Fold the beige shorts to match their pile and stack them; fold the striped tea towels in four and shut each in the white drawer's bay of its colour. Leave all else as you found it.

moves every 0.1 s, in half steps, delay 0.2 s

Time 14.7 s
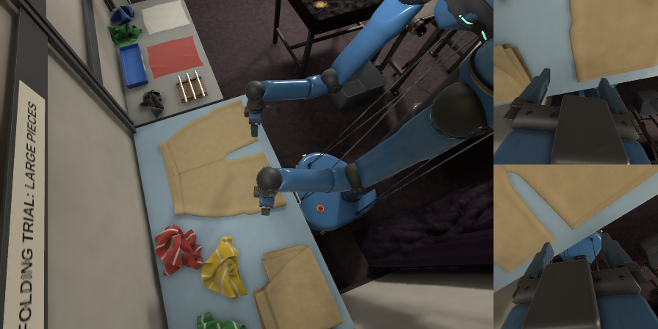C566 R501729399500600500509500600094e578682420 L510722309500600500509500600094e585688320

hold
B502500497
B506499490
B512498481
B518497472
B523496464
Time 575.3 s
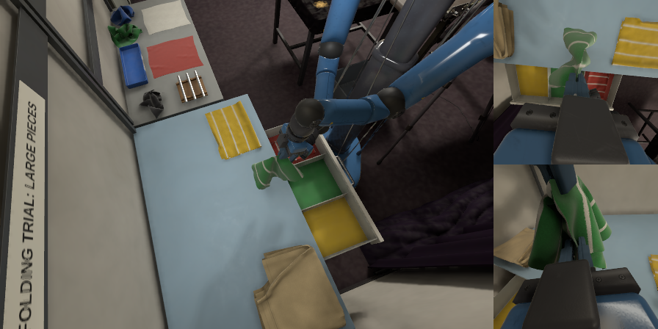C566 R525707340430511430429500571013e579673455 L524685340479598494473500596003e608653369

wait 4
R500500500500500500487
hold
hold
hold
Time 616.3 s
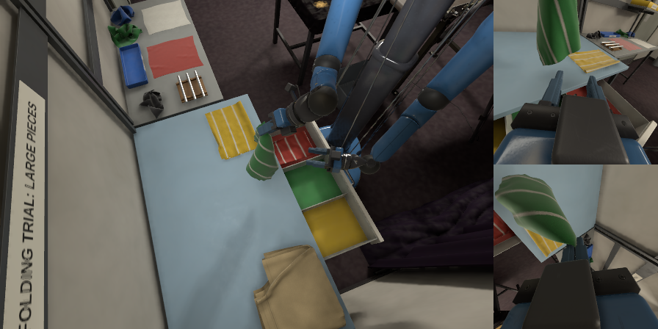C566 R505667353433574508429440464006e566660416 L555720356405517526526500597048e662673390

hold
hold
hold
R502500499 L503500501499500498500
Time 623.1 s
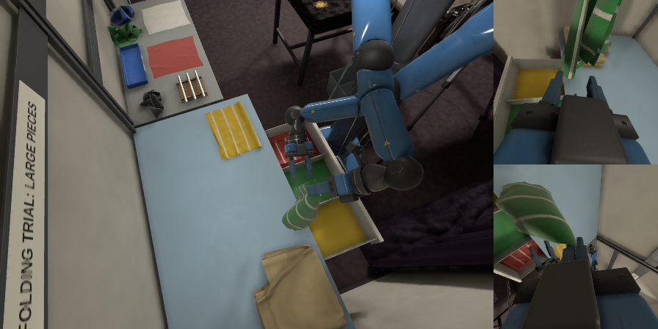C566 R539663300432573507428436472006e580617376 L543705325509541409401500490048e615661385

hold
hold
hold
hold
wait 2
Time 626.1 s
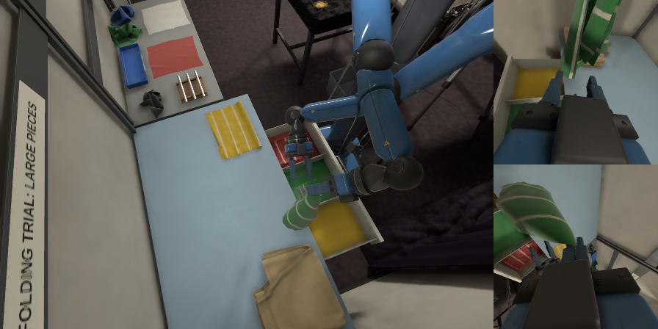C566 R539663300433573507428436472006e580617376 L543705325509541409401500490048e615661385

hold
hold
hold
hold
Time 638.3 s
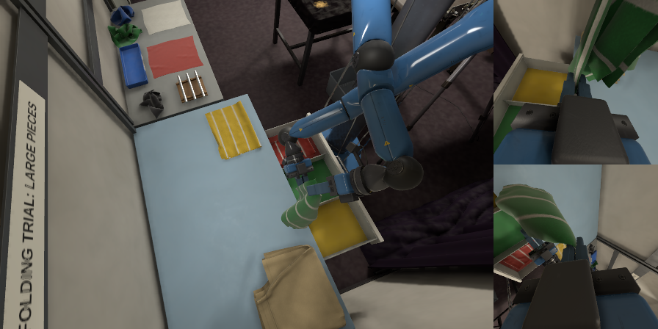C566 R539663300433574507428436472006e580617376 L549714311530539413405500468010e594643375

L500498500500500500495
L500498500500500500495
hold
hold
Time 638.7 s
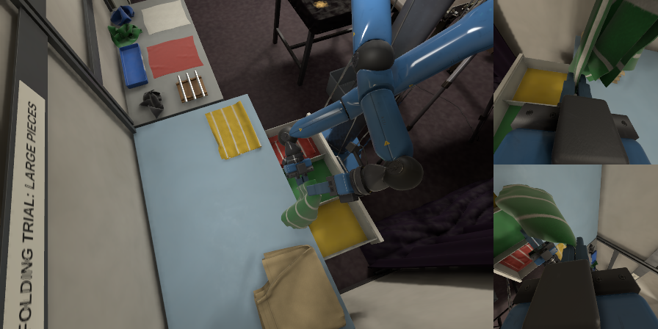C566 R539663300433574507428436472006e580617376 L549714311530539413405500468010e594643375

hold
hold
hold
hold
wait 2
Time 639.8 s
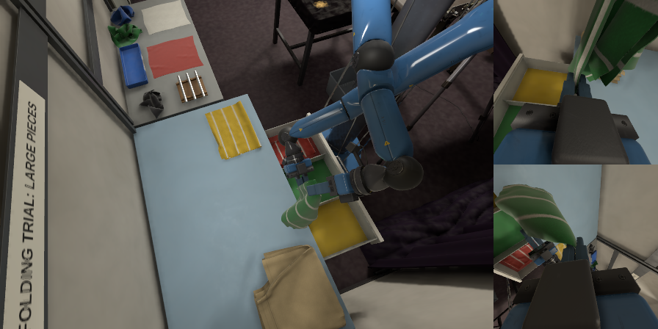C566 R539663300432573507428436472006e580617376 L549714311530539413405500468010e594643375

R494498510 L503500505503508501500
R493500513 L501498506503512501500
R490500515498498501500 L500498509504516500500
R488500516 L499498510504518500500
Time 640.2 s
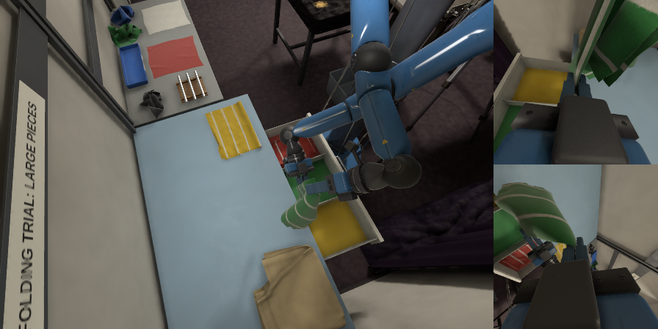C566 R538663301433574507428437472006e579619378 L549714312526541413404500471010e602651377

R485498519 L499498510505520502500
R485498522500498500500 L499498512507524501500
R483500523497498499500 L499498512509526500500
R482500526 L498498513509526500500
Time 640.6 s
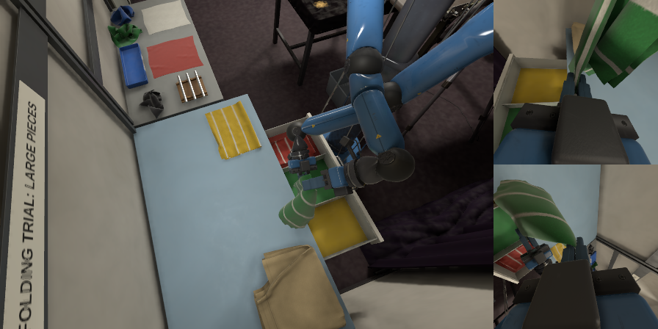C566 R536662305432574505428436472006e578627381 L549714314514545412401501485010e614660380

R480500527498498501500 L496498514509528500500
R479500528 L496498514510530501500
R477498528498498501500 L495498512508530502500
R478498530 L494498510507532501500
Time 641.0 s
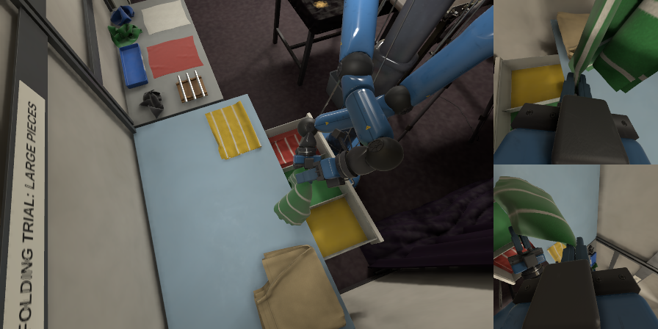C566 R532663310433574503429436472006e576635387 L548713317496551414400501505010e627666382

R477500533500498500500 L494498510509532500500
R475500534499498498500 L495498512509532500500
R475500534 L493498513506532499500
R475502534 L491496512505532497500
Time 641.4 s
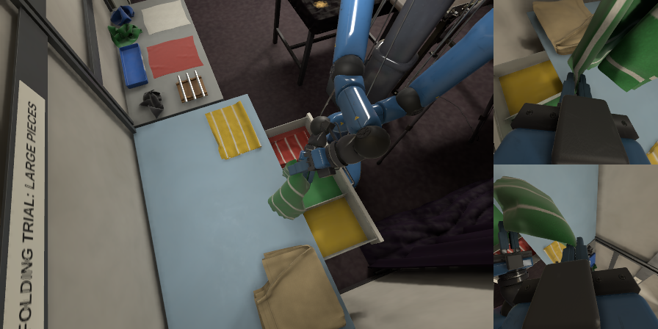C566 R526662317433574501429436471006e573642393 L547713319476557421404499529010e638670384

R473502535500500500500 L486496512505534497500
R474502537499500498500 L486498512504534500500
R476502536 L486498512504532500500
R475502534499500498500 L487498509504532498500
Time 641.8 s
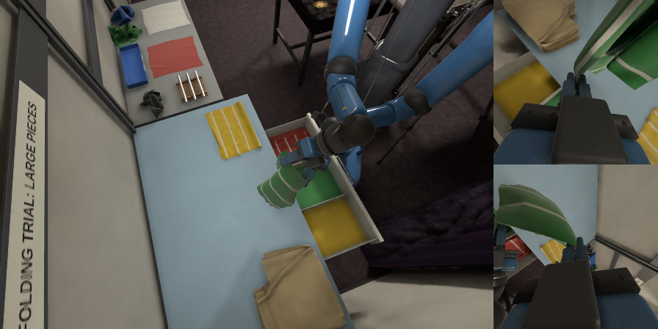C566 R521663324433574500429436471006e571648398 L544712322458561433415499553010e646672384

R475502534 L486496508501534497500
R474502532 L486496508501534497500
R475502529499498498500 L485496506501534497500
R476502527 L484496504499536498500
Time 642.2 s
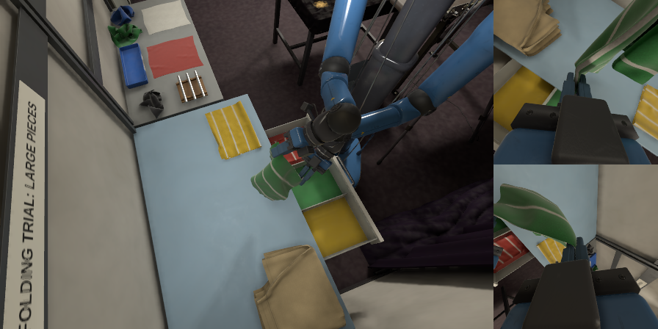C566 R515663332434575499428437472006e568652404 L541712324443563447431499572010e649672384

R479504525 L484496504498536496500
R480502522 L487496500498534496500
R481502519499500498500 L485496497498534496500
R480504518 L485496494496536497500
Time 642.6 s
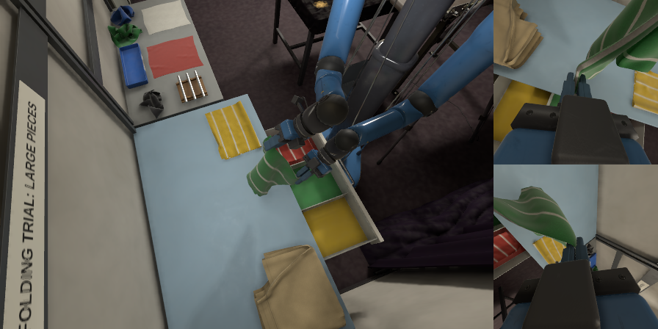C566 R509664338435576498428437471006e566655408 L538711325433564464453500588010e649672383

R482504517499500498500 L487494493496534497500
R490502510 L491496496497520499500
hold
hold
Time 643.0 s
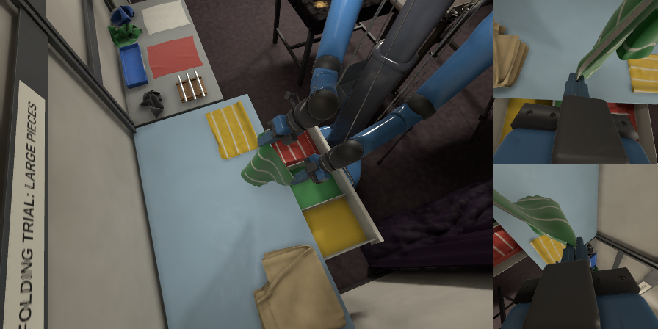C566 R505665342436577497427438471006e564657411 L535710324427565481477503597004e645671379

hold
hold
hold
R492504507499498498500 L494498497496516497500
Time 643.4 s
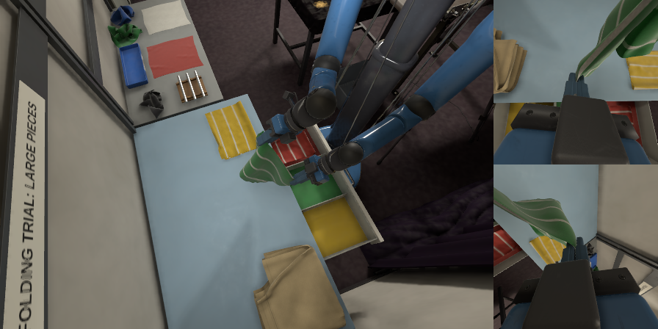C566 R505665342436577497427438471006e564657411 L534710324426565482480503598004e644671378

R484506513 L486496491493530495500
R482506517499498498500 L482492487493534495500
R482506517 L481492485491532496500
R481508515498500496500 L481492485490532494500
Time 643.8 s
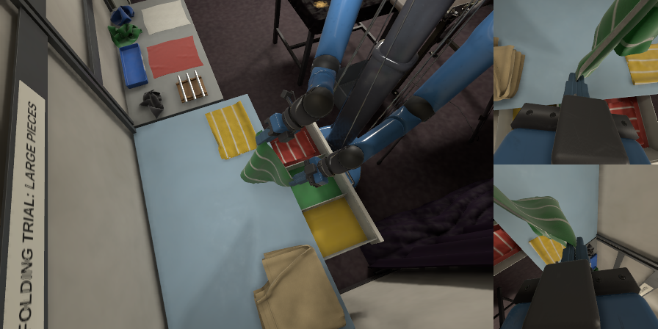C566 R503666344437577497427439471006e563658413 L533709323425566489491506599004e642670376

R483508514498498496500 L483492486487530493500
R481508515498498496500 L481490485485528494500
R480508518496498497500 L478490485485528492500
R476510520496498497500 L475486484482526492500
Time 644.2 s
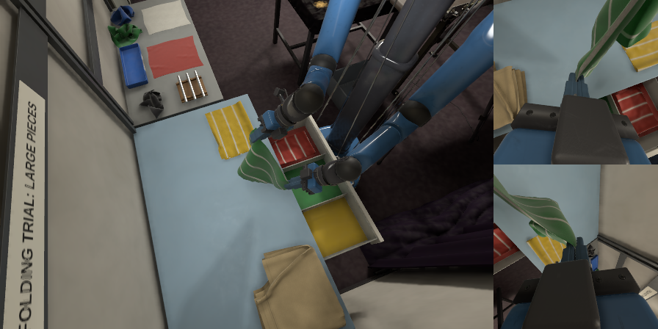C566 R499668347438579495426440471006e562659415 L528708320427569502516514598004e634667368

R474512519497498495500 L473484483480524493500
R472514520497498495500 L466478480477522492500
R472518520495498496500 L463472477476522490500
R470520521495498496500 L462468475475520491500
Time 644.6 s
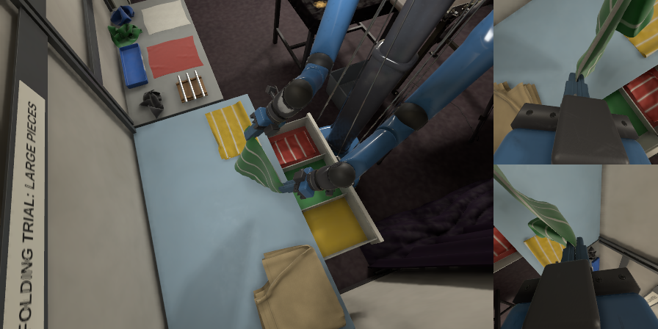C566 R493670351441580492424442471006e559660419 L523705316432573506536526590004e626662361

R469518519497496495500 L461466474475520491500
R473518517497496495500 L460466476475520491500
R474518514495498496500 L462466480475518491500
R477516512497498495500 L466470484475516491500
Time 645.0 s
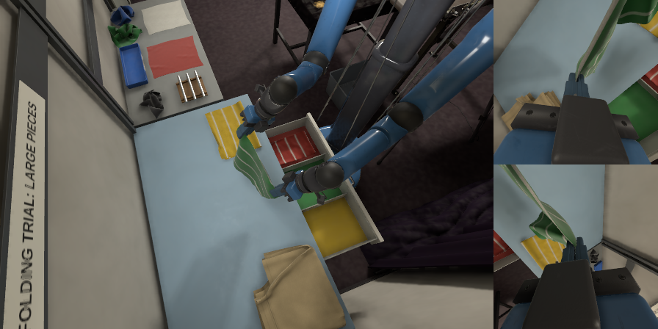C566 R487674355445583489422444471006e557661423 L514699310439579503552538576004e615654356

R481512510498498496500 L468470488476516490500
R482510510498498496500 L470472491477516492500
R484510509498498496500 L475474491479516491500
R485508506498498496500 L476478493482516492500
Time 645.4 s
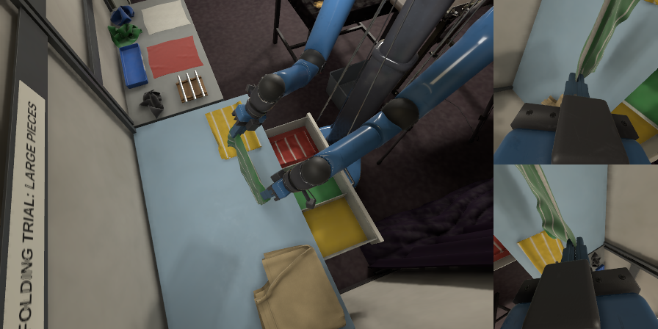C566 R481678358448584486421446471006e554662425 L506692306445583496565546560004e606645353

R488508507498500496500 L477476494483514493500
R489506506498500496500 L481480494483512493500
R491506505 L482482496485510494500
R492504502499498498500 L485484497488508495500
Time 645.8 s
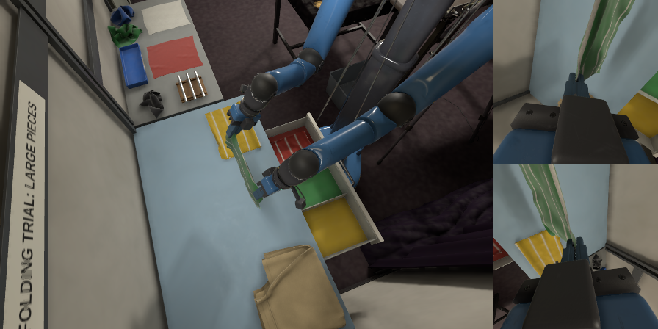C566 R478680359450585484420448471006e553661426 L501687304449585490574550545004e599638352

R494502501 L487484498489508497500
R495502503499500498500 L490488499491508496500
R496502502499500498500 L493490499494506497500
R498500501 L496494500495502498500
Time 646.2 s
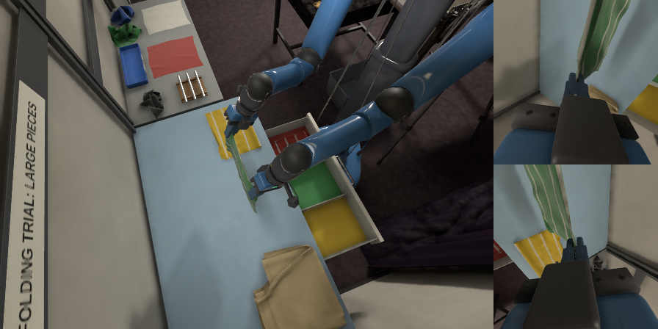C566 R476681360452586483419449471006e551661426 L497683304452586485579551534004e595633352

R498500501 L498498501497502499500
hold
L500498500
L500498500
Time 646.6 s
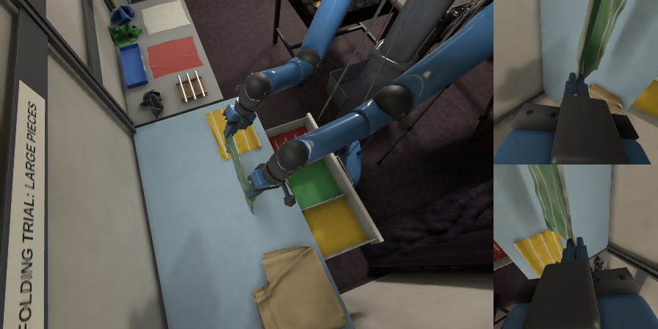C566 R475682360453586483419450471006e551661426 L496682303453587483581550529004e594631352

hold
hold
hold
hold
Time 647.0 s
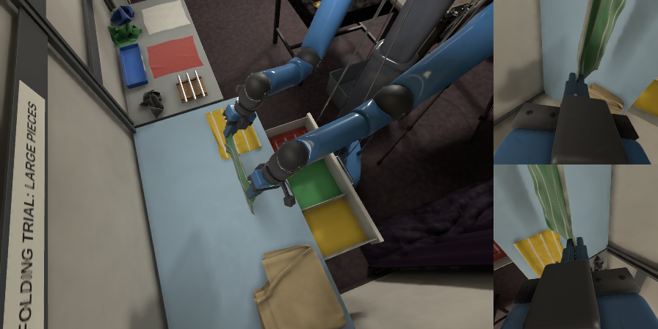C566 R475682360453586483419450471006e551661426 L496682303453586483581550529004e593631352

hold
hold
hold
hold
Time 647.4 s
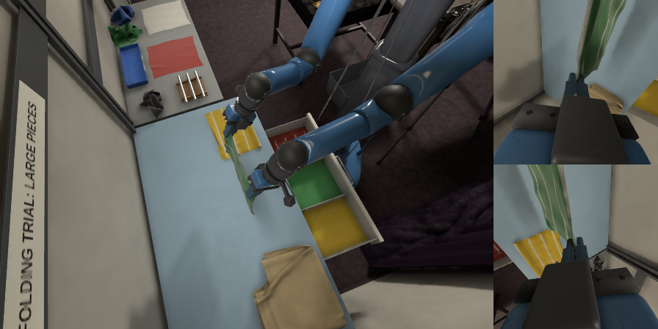C566 R475682360453586483419450471006e551661426 L496682303453586483581550529004e593631352

hold
hold
R502504499 L500502500
R502514499e500516500 L500514500e500516500
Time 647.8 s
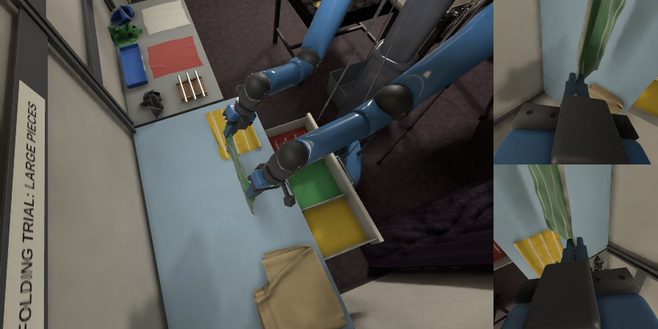C566 R475682360453586483419450471006e551661426 L496682303453586483581550529004e593631352

R501530502e497532499 L500530500e500534500
R500542500e500542500 L500544500e501544502
R500550500e501544502 L500550500e500542500
R500550500e501542502 L500548500e500542500
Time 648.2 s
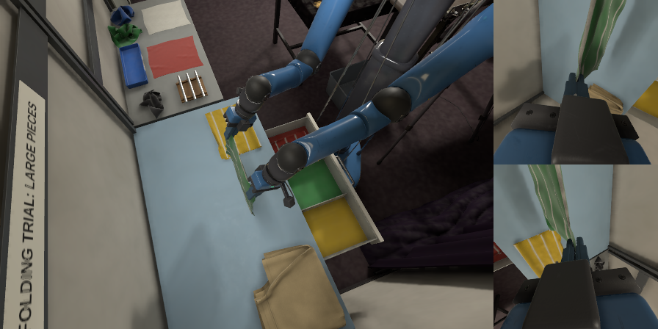C566 R475686360453587483419450471006e551665426 L496686303453586483581550529004e593635352

R501544502e501542502 L500544500e500542500
R501540502e500542500 L501542502e500542500
R501538502e497540499 L503538501e500542500
R500538500e499540498 L500538500e500542500
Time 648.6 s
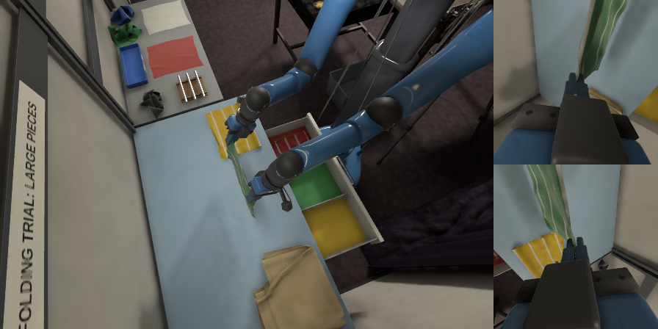C566 R475697360453586483419450471006e551674427 L495697303453586483581550529004e593644352

R500540500e499542498 L500540500e500542500
R500536500e499540498 L500536500e501542502
R500526500e496538497 L500526500e500540500
R501512502
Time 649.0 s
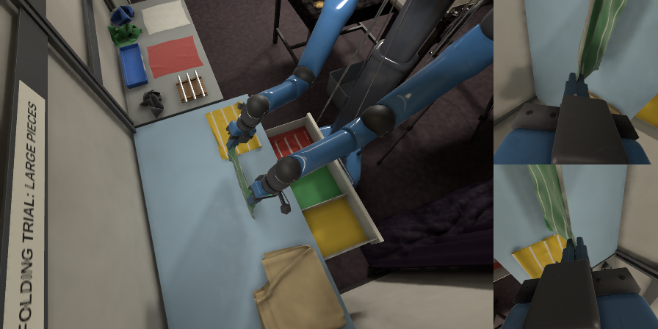C566 R475706360453586483419450471006e551684427 L496706303453586483581550529004e593654352

hold
hold
L503502501
hold
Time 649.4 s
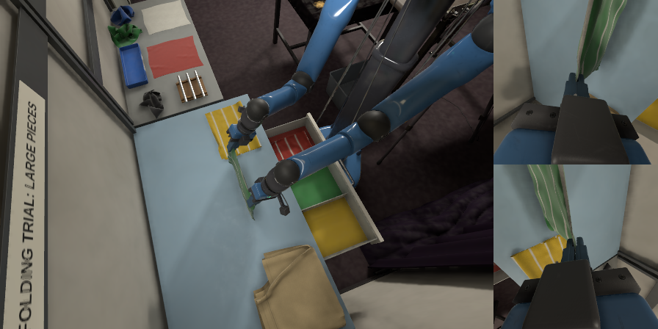C566 R475709360453586483419450471006e551689426 L495709303453586483581550529004e593659352

hold
hold
R498502496 L497502499
R494502494 L495504496
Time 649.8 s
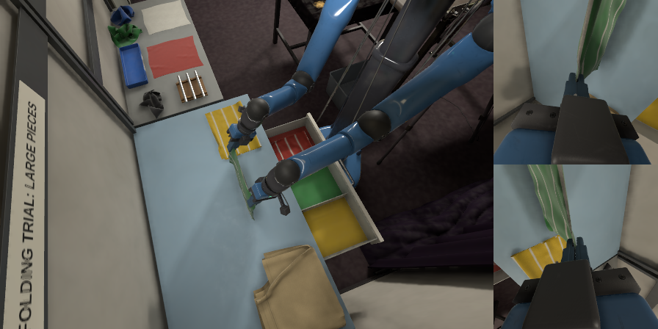C566 R475709360453586483419450471006e551689426 L496709303453586483581550529004e593659352

R490506490 L490506490498500501500
R486508487 L489510488
R489512488498498501500 L490512490
R495512491 L495512491499498503500
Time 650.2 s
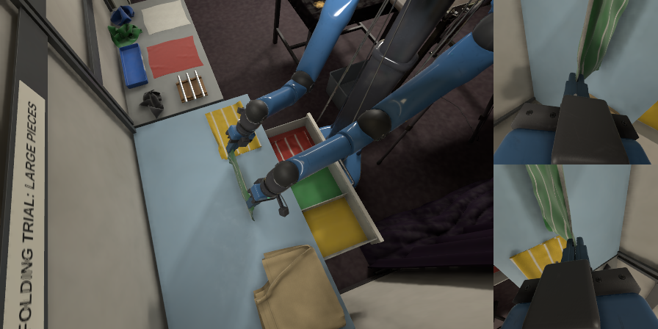C566 R474710358453586483419450471006e550688425 L494710302452586483581551529004e592656351

R512510498499500503500 L512510496
R530508504 L529510503499500503500
R539510509497500504500 L538510507497500504500
R540510510498500505500 L540512510497500504500
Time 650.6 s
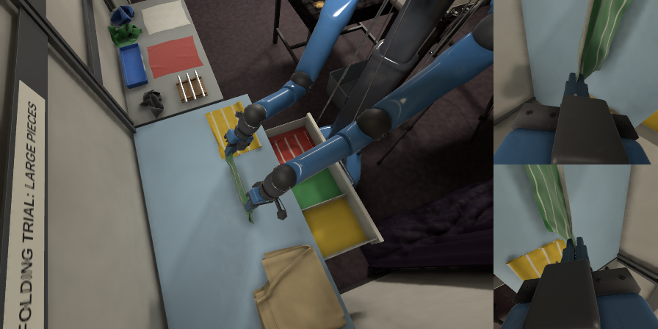C566 R473713356452586482419449471006e550688425 L494713300452586482580552530004e592655350

R538514511498500505500 L538514511498500505500
R533518511498500505500 L533516511498500505500
R529520512498500505500 L532520512498500505500
R529520512498500505500 L529522512498500505500
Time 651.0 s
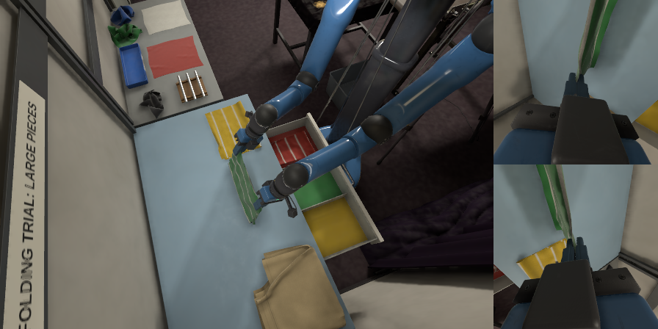C566 R482716359449584481421446471006e557692430 L502716302449584481579555529004e601669354

R531522511498500505500 L529524512498500505500
R530522509 L528524510
R528526510499500503500 L528526510499500503500
R526528511 L527528508
